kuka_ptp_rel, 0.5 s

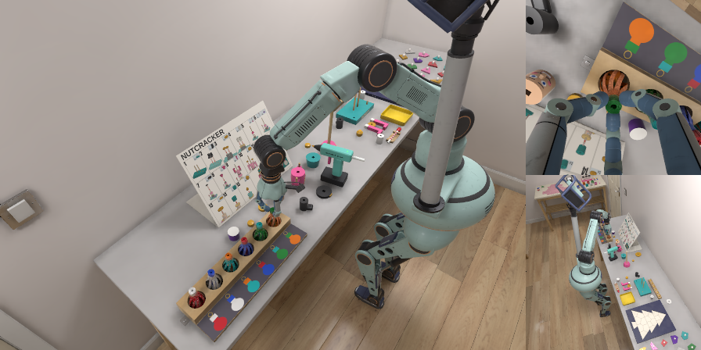R joints -58 43 81 -8 53 -26, 297 500 106, 0 0 -100, 2 100 0, 17, tips 0 -15 147, 14 8 147, -15 9 146. Torso joints 282. Base. Camera -180 1039 970, 49 -52 -70, -76 -64 -6

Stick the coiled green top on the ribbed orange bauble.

PTP_REL {A1 0.11, A2 0.42, A3 0.34, A4 -0.08, A5 -0.77, A6 0.02}
GRIP(1.9)
